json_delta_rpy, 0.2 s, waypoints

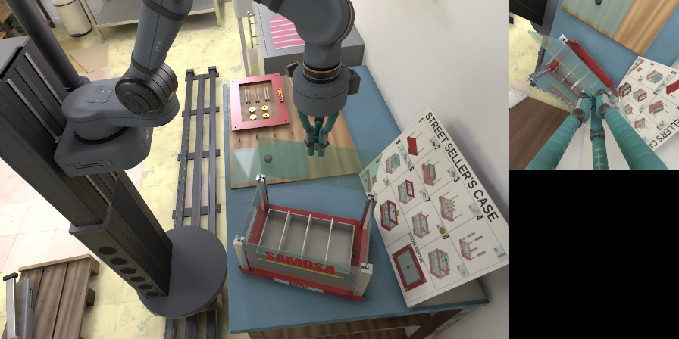R 563 -158 325, 0 0 -100, 36 93 0, 9. Base. Camera 439 -643 875, -3 63 -77, 99 -9 -10

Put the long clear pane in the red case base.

{"arm": {"position": {"x": -2.2, "y": -0.3, "z": -3.0}, "rotation": {"roll": -0.1, "pitch": -0.7, "yaw": 0.0}, "grip": 0.00}}
